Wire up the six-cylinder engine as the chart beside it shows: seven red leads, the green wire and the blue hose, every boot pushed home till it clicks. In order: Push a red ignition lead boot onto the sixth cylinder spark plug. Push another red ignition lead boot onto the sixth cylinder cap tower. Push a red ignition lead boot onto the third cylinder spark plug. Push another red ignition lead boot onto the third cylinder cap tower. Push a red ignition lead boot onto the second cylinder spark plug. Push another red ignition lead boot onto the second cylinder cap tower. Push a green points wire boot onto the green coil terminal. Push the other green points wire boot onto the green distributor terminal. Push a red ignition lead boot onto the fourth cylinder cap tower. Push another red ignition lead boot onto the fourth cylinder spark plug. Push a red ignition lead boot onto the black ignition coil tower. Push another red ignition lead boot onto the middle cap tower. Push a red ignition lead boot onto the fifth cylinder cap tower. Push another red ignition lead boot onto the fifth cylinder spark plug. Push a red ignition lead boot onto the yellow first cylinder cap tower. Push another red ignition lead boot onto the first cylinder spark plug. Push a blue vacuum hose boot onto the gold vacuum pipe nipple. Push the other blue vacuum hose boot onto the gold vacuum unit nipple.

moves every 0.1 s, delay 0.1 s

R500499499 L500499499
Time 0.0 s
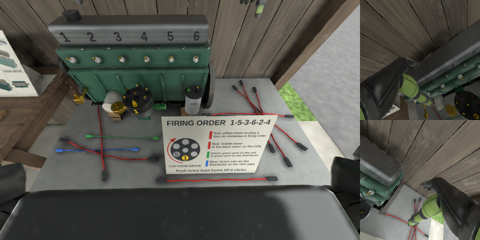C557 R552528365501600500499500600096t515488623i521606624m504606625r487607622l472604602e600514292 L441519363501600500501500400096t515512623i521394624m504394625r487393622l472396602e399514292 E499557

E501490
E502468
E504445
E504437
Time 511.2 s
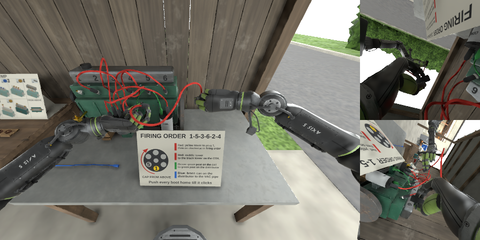C541 R523564353461527588409497460013t516532624i523559625m506561625r490543556l478542551e619568276 L466565341556467576419460542013t516467624i524440625m506439626r490457556l478458551e376587257 E500541

Rt504529488i497484494 B505565500
B504565500
Lt503470487i497514494m499517492 B504562500
B504558500
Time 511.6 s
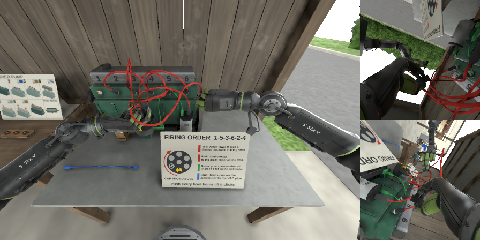C541 R523564353461528588409497460013t515532624i523560626m506561625r490543556l478542551e619568276 L466565341556467576419460542013t516467624i524440625m506439626r490457556l478458551e376587257 E500541

B504556500
B503551500
B503547500
B503541500
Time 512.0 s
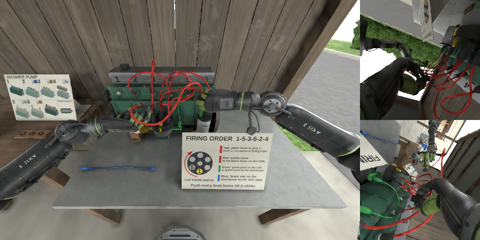C541 R523564353461528588409497460013t515532624i523560626m506561625r490543556l478542551e619568276 L466565341556467576419460542012t516467624i524440625m505439626r490457556l478458551e376587257 E500541

B503535500
Rt503530488m499486494 B502529500
B502524500
B501517500
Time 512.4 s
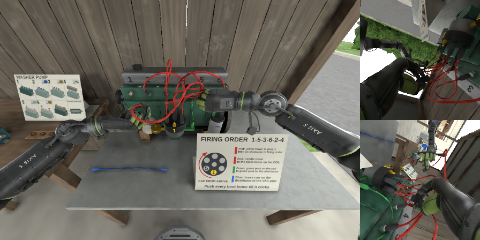C541 R523564353461528588408497460013t516531624i522560626m506560625r490543556l478542551e620568276 L466565341556467576419460542012t516467624i524440625m505439626r490457556l478458551e376587257 E500541

R501499499 B500511500
hold
hold
hold
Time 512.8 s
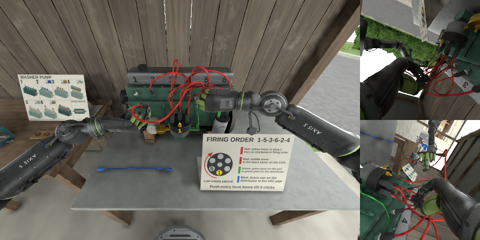C541 R523564353461528588409497460013t516531624i522560626m505560625r490543556l478542551e620568276 L466565341556467576419460542012t516467624i524440625m505439626r490457556l478458551e377587257 E500541

hold
hold
hold
hold
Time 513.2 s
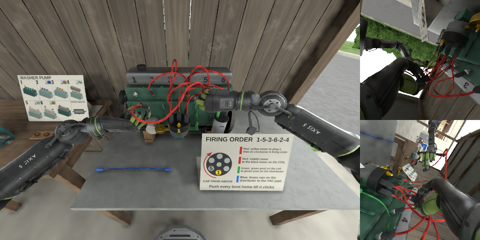C541 R523564353461527588409497460013t515531624i522560626m505560625r490543556l478542551e619568276 L466565341556467576419460542012t516467624i524440625m505439626r490457556l478458551e375587257 E500541

hold
hold
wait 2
R496507490502498500500 L495502508500498501500
R491515480504497501500 L489505519500496501500
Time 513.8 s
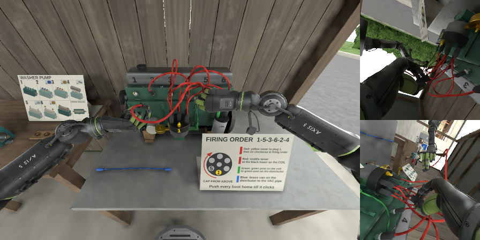C541 R523564353461527588409497460013t515531624i522560626m505560625r490543556l478542551e619568276 L466565341556467576419460542012t516467624i524440625m505439626r490457556l478458551e376587257 E500541

R485521478504497501500 L482506530500494502500
R480522482503498500500 L476504537499494502500
R476522490501499498500 L471502541498495503500
R475520499499499498500 L470499540497497503500
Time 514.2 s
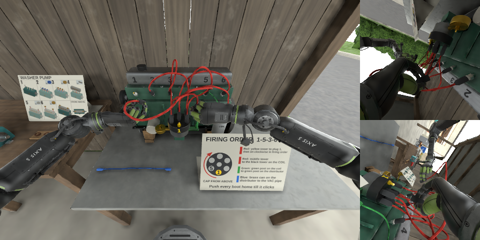C541 R516572346457523587410499456013t515531624i522560626m505560625r490543556l478542551e619572274 L458567354551468580417458536012t516467624i524440625m505439626r490457556l478458551e377588261 E500541

R474518507497500498500 L470495538496498503500
R476518513496501497500 L472494533494500503500
R479516516497502497500 L476493527494501503500
R484514517497502497500 L482493519495501503500
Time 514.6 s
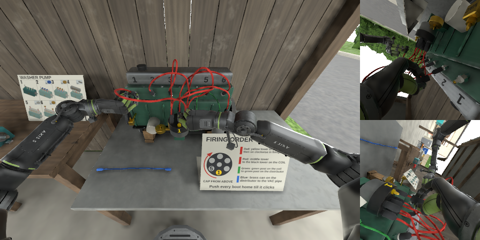C541 R506581348458527586410501456013t515532624i522560626m505560625r490543556l478542551e612576282 L446567371550475583418457537012t516467624i524440625m505439626r490457556l478458551e381585271 E500541

R489512513497501497500 L489494511
R495509508497501498500 L496496504499500501500
R498505503
L501498499
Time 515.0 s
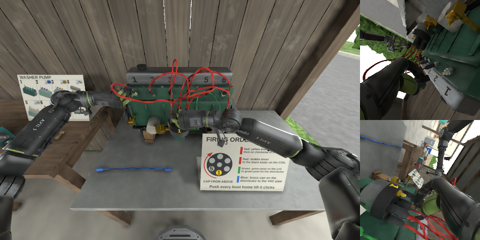C541 R500587354461533586409503458013t515532624i522560626m505560625r490543556l478542551e605579288 L440565377552481583419457540012t516467624i524440625m505439626r490457556l478458551e383582276 E500541

hold
hold
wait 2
R502498499
hold
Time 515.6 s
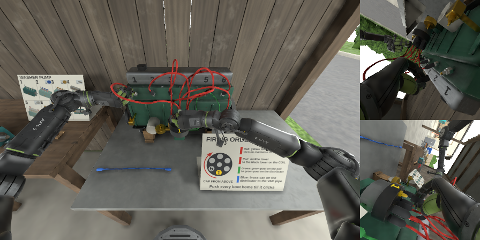C541 R500588355461533586409502458013t515532624i522560626m505560625r490543556l478542551e605579288 L440565377552481583419457540012t516467624i524440625m505439626r490457556l478458551e383582276 E500541

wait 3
R501500498
R501503498501501501500
R501504499502501501500
R501504499t504531488m500486493
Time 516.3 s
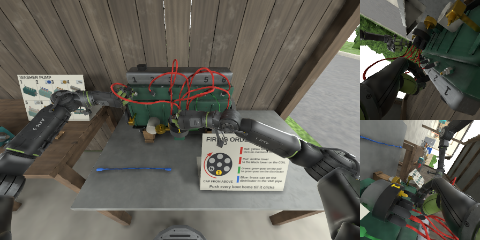C541 R501589355461533586409502458013t515532624i522560626m505560625r490543556l478542551e605580288 L440565377552481583419457540012t516467624i524440625m505439626r490457556l478458551e383582276 E500541

R501504499501500501500
R501504499
R501504499
R501503499
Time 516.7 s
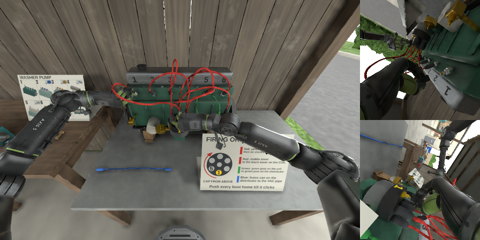C541 R501591355461531587409502459013t515532625i522560626m505560625r490543556l478542551e605581287 L440565377552481583419457540012t516467624i524440625m505439626r490457556l478458551e383582276 E500541

R501503499
R501503499
R500504499
R500504499
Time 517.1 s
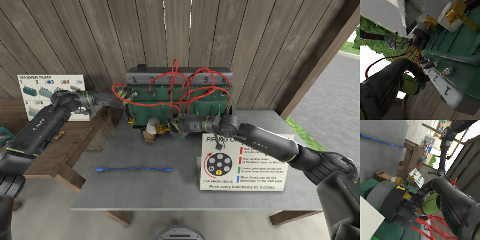C541 R501592355461530587409502459013t515532625i522560626m505560625r490543556l478542551e605582286 L440565377552481583419457540012t516467624i524440625m505439626r490457556l478458551e383582276 E500541

R501504498
R501505498
R501498499
Rt506531487
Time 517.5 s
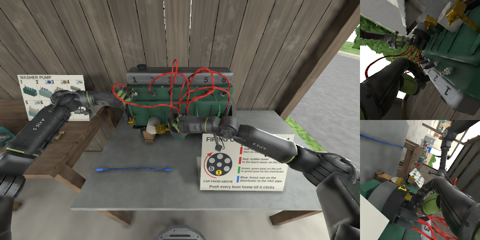C541 R501594355461530587409502459013t514532625i522559626m505560625r490543556l478542551e605583286 L440565377552481583419457540012t516467624i524440625m505439626r490457556l478458551e383582276 E500541

hold
hold
hold
hold
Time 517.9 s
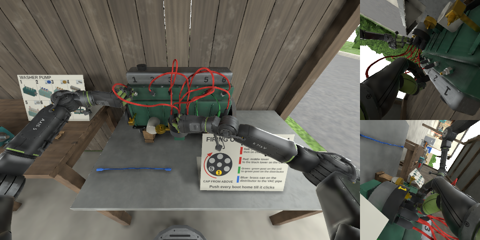C541 R501594355461531587409502459013t516531625i522559626m506560625r490543556l478542551e605583286 L440565377552481583419457540012t516467624i524440625m505439626r490457556l478458551e383582276 E500541

R501500498501502504500t505535484i498482492m500484491
R501502497501503507500t505537482i498480492m500483491
R501504497t505538481m499482490
R501507498
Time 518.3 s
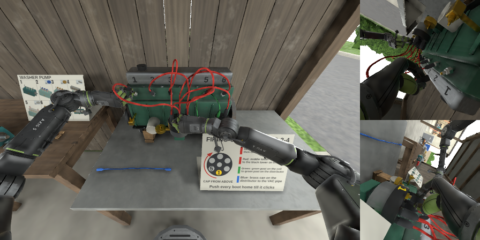C541 R501594355462528588408498461013t516531625i524559626m508560625r490543556l478542551e605586285 L440565377552481583419457540012t516467624i524440625m505439626r490457556l478458551e383582276 E500541

R501509499499500500500t506538481
R502511499t507538481
R503513499
R503515500t510538481m494480490
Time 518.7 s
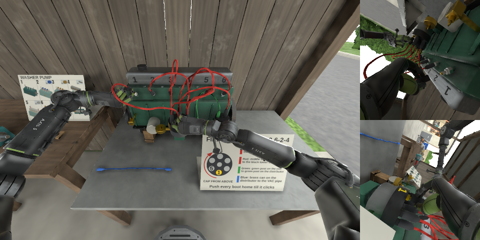C541 R500595355461526588408496461012t513532624i526558626m511561625r490543556l478542551e605587285 L440565377552481583419457540012t516467624i524440625m505439626r490457556l478458551e384582277 E500541

R503517500
R503518500t513538481m497479489
hold
Rt516539480m503481490
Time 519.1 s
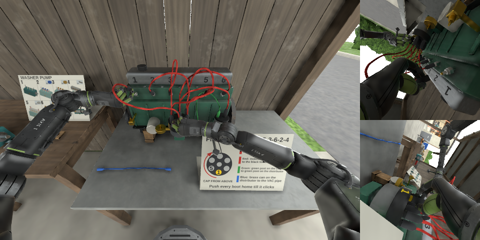C541 R500597355461526588408496461012t510532624i525557625m502561625r490543556l478542551e605588284 L440565377552481583419457540012t516467624i524440625m505439626r490457556l478458551e383582277 E500541

R502505500
R502500500i495481491
R501498499
R501497499
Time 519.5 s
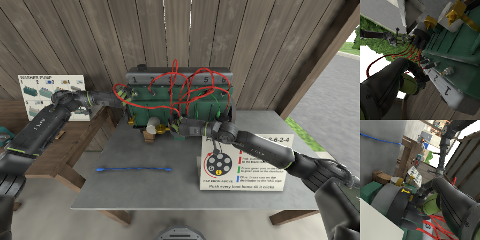C541 R501597355461527588408496461013t513532624i526558626m503560625r490543556l478542551e605587284 L440565377552481583419457540012t516467624i524440625m505439626r490457556l478458551e384582277 E500541

R501497499t514539480i493479490
hold
hold
Ri491478489
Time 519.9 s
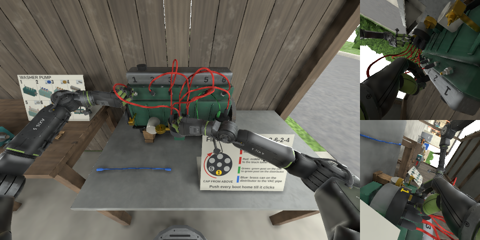C541 R501596355461528588408497461013t515531625i528557625m504560625r490543556l478542551e605587284 L440565377552481583419457540012t516467624i524440625m505439626r490457556l478458551e383582276 E500541

Rt510531487i492481491m501486493
R502499498t503511497i497494498m501495498
Rt500499500i501501500m500501500
R502498498t500497500i500503500m499503500
R503497495t501496500i501505500m499505500
R507495486t501486499i499517499m500517500r500498504l501498504
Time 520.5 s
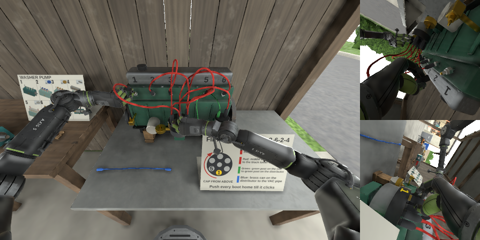C541 R501596354461528588408497461018t515528625i529560626m504563625r490543556l478542551e605587284 L440565377552481583419457540012t516467624i524440625m505439626r490457556l478458551e383582276 E500541

R511492476t500477499i499526499m501527500r500499503l500499503e515498486
R516489465i496523500m502521500r500498506l501498505
R520487459m502510500l500500503
R524487459i497504500r500500504l500500503 L501499499
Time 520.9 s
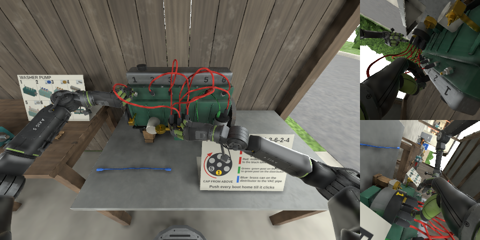C541 R506592343461528588408496461065t515507624i526587625m505588625r490541561l478540555e611587278 L440565377552481583419457540012t516467624i524440625m505439626r490457556l478458551e383582276 E500541

R527487465500499498500r500500502l500500502 L501500500
R536491477500498492500t500500501r500500502 L501501501
R545494489500497488500r500500502l501500501 L500502502500499501500
R550496495499497488500r500500502l501500501 L500502502
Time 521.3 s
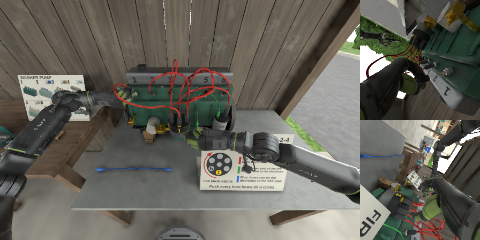C541 R520588330462531587409504459069t515505624i524588625m506588625r490541564l478540558e623579264 L440566378552481584419457540012t516467624i524440625m505439626r490457556l478458551e383582277 E500541

R551496497499498491500 L499502501501500501500
R551496496500499494500r500499501l500499501 L498502499501500502500
R549497494500499498500 L497501498500499502500
R541498493500500504500 L497501499500499502500
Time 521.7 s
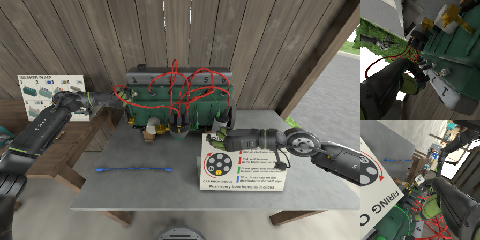C541 R541587328464536586411514457068t515505625i524588625m506588625r490540566l479539559e631563248 L439567378551481584420454539012t516467624i524440625m505439626r490457556l478458551e383582277 E500541

R533499494501502509500 L497501500500499502500
R522500496501503510500 L499502503500499502500
R510500497501503510500 L500503506
R503500499501502509500 L501503507500500501500
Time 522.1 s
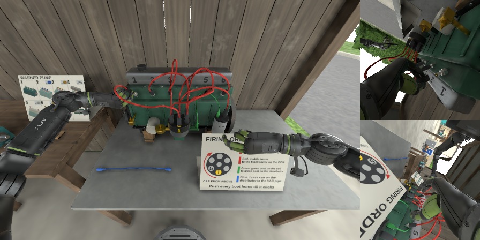C541 R553587325462532587409503459068t515505625i524588625m506588625r490540566l478539559e633553235 L438568380551483585421452538012t516467624i524440625m505439626r490457556l478458551e383581277 E500541

R501500499501502506500 L502502506
R500499499501501503500 L502501504
hold
R500499498500500501500 Lt502470487i497513495
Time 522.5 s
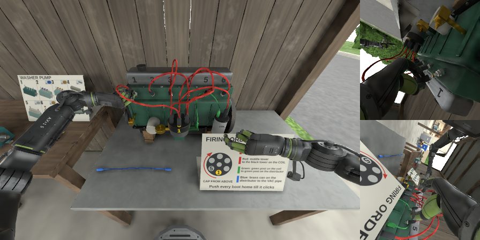C541 R553587325461528588408497461068t515505625i524588625m506588625r490540566l478539559e633552233 L439570382551483584421452538012t516467624i524440625m505439626r490457556l478458551e385582279 E500541

hold
R500499499
hold
hold
R499499499 L499499499
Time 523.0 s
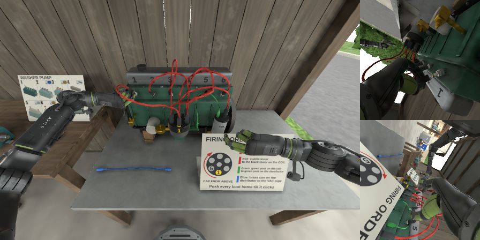C541 R553587325461528588408496461068t515505625i524588625m506588625r490540566l478539559e633552233 L439570382551483585421452538012t516467624i523440625m505439626r490457556l478458551e385582280 E500541

L498499499
R499499499
hold
hold
hold
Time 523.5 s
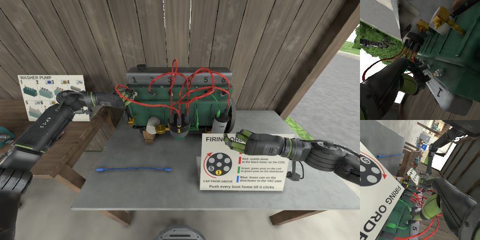C541 R553587325461528588408496461068t515505625i524588625m506588625r490540566l478539559e633552234 L439570382551483585421452538012t516467624i523440625m505439626r490457556l478458551e385582279 E500541

L500500500
L501501502499500501500
L502502503499499501500
L502502503499499501500
L501502502t501470487
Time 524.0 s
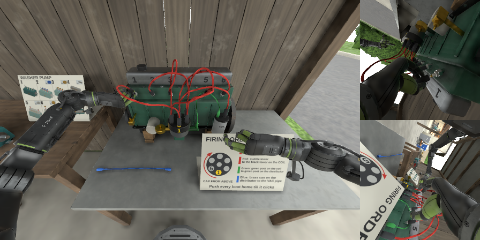C541 R553587325461528588408496461068t515505625i524588625m506588625r490540566l478539559e633552234 L439571384550485585421452538012t516467624i523440625m505439626r490457556l478458551e386582280 E500541

L500501502
L500502502
L500502502
L500502502
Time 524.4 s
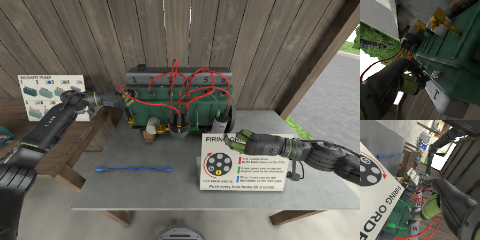C541 R553587325461528588408496461068t515505625i524588625m506588625r490540566l478539559e633552234 L439572385550485585421451538012t515467624i523440625m505439626r490457556l478458551e387582281 E500541

L500501502
L500502502
L500502502
L500502503
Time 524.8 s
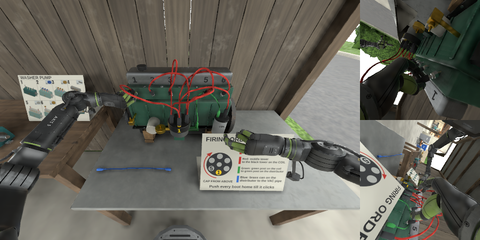C541 R553587325461527588408496461068t515505625i524588625m506588625r490540566l478539559e633552234 L439573386550485585421451538012t515467624i523440625m505439626r490457556l478458551e388582283 E500541

L500499499
hold
L500498499
hold
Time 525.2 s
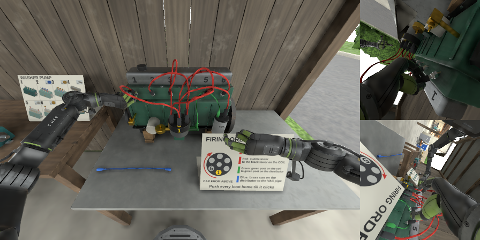C541 R553587325461528588408496461068t515505625i524588625m506588625r490540566l478539559e633552234 L439573386550485585421451538012t515467624i523440625m505439626r490457556l478458551e388582282 E500541

hold
hold
L500499500499501497500t503467485i498515494m500519491
L500499501498502494500t504464483i498517494m500520490
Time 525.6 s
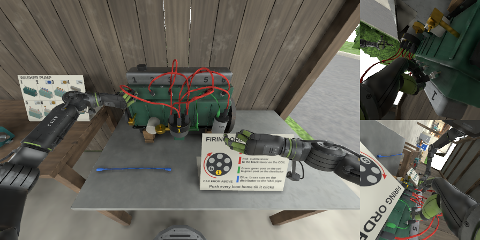C541 R553587325461528588408496461068t515505625i524588625m506588625r490540566l478539559e633552234 L439573386550485585421452538012t515467624i523440625m505439626r490457556l478458551e388582282 E500541

L500500501497502493500t504464482i498517493m499521489
L500501502497501494500
L499503504498500496500t504463482m495522488
L498505506i497515494
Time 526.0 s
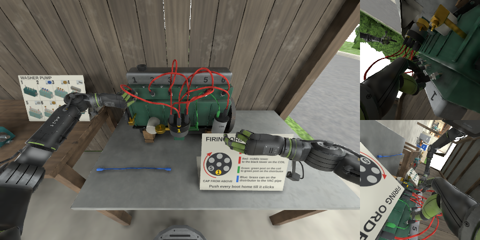C541 R553587325461527588408496461068t515505625i524588625m506588625r490540566l478539559e633552234 L439573387551484584418461542012t515467624i524441625m511439626r490457556l478458551e389584284 E500541

L499506506500500500500
L500506506
L501506508t508463482m501521489
L501507509
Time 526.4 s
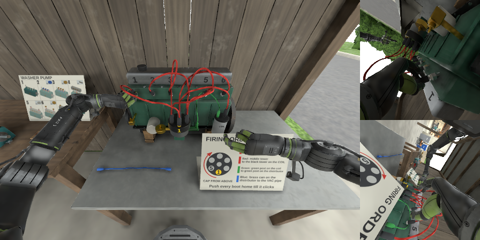C541 R553587326461527588408496461068t515505625i524588625m506588625r490540566l478539559e633552235 L439575388551483584418461542012t512467624i524441625m504439626r490457556l478458551e391584286 E500541

L500509511
L499510512t507463482i496516494
L499509511
L499507510
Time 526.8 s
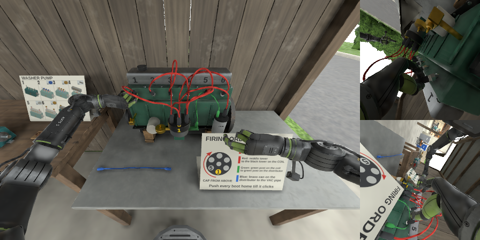C541 R553587326461527588408496461068t515505625i524588625m506588625r490540566l478539559e633553236 L439576390552483584418461543012t511467624i523442624m510439626r490457556l478458551e392584288 E500541

L499503507
L500499503
L500497501
L500496500
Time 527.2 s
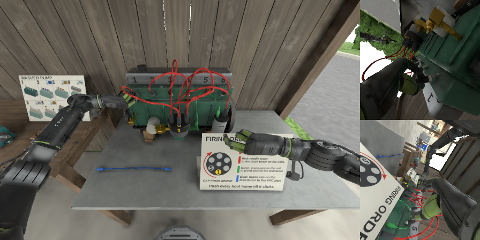C541 R553587326461527588408496461068t515505625i524588625m506588625r490540566l478539559e633553235 L439576389551484584418461543012t511467624i522442625m510439626r490457556l478458551e392584286 E500541

L500496500
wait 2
L500497500t503480493i499508497m497511496
Lt499500500i500501500m500501500
L499497499t500502500i500498500m500498500
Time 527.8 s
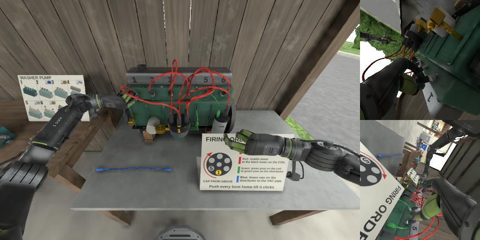C541 R553587325461528588408496461068t515505625i524588625m506588625r490540566l478539559e633552234 L439576388551485585418461542012t512467624i523442625m510438626r490457556l478458551e391584285 E500541

L498497497t500504500i499496500m501496499
L493499487t501509500i500489500m500490499r500501502l500501501
L486503475t502520500i500477500m498480498r500503503l501503503
L478507463t503523500i500476500m499480499r500501505l500502505
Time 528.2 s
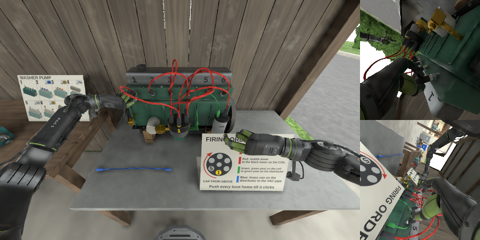C541 R553587325461528588408496461068t515505625i524588625m506588625r490540566l478539559e633552233 L438575386551484585418461542023t512472624i523436625m510433626r490457556l478458551e389584282 E500541

R500498497 L474507456i500483500m500485499r500501503l500501503
R502496494499498499500 L476506454497501500500i501493500m498494500r500500502l500500502
R504491490498496498500 L483502455493502500500r500501505l500500502
R504482489497494497500 L497494459488503501500m497500500
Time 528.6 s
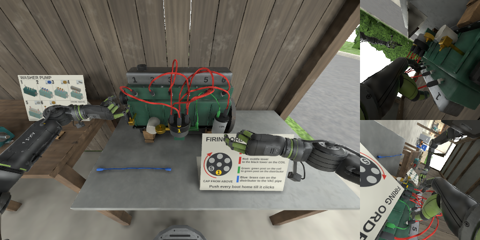C541 R553587324460528587409496460068t515505625i524588625m506588625r490540566l478539559e633551233 L428578369551486585418462543067t515494624i523412625m509412625r490459561l478461555e378584265 E500541

R502474489497492496500 L511486463484504501500
R499470493496491495500 L520481464482504502500l501500502
R496469498495491495500 L524478464482503502500r500500501
R494468500495491496500 L527475463481503502500
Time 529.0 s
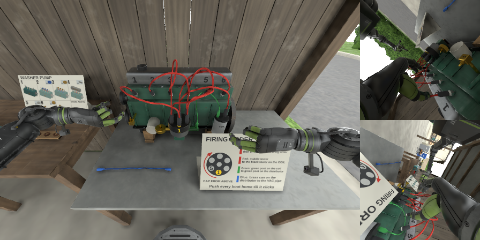C541 R554577320453535581413499450068t515505625i524588625m506588625r490540566l478539559e633548231 L431574352555505584421470553069t515495624i524412625m506412625r490460565l478461557e370574255 E500541

R493470501496492496500 L529475463481504501500l500500501
R492472501496493497500 L529476462482504502500
R492474500496494497500 L528476462482503502500
R493478498496495497500 L524479464482503501500
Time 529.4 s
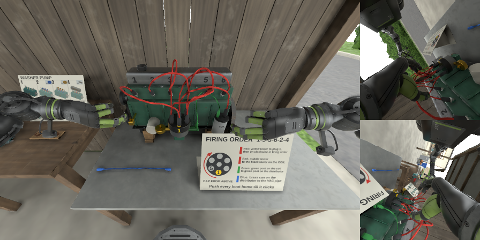C541 R550565320446543572420501440068t515505625i524588625m506588625r490540566l478539559e633556241 L443565336557529577424484563069t515495624i524412625m506412625r490460566l479461559e367565252 E500541

R495483496497496498500 L520483468484503501500
R496490496498497498500 L513488477488502501500
R498494497498498499500 L507492486491501501500
L503496493
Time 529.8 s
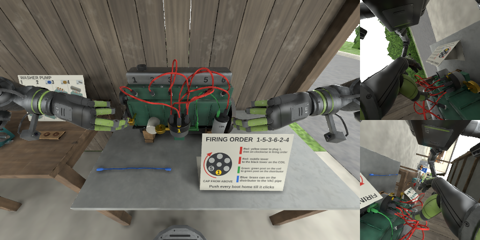C541 R548558319444549567424501435068t515505625i524588625m506588625r490540566l478539559e631561249 L451558322558547566426497567069t515495624i524412625m506412625r490460566l479461559e368562254 E500541

L501499498
hold
hold
B499500500
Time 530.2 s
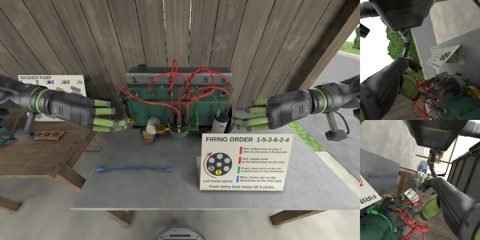C541 R548558319443549566424500435068t515505625i524588625m506588625r490540566l478539559e631561250 L452558320558550564426500568069t515495624i524412625m506412625r490460566l479461559e368562255 E500541

B491501500
B478502500
B470503501
B472502501
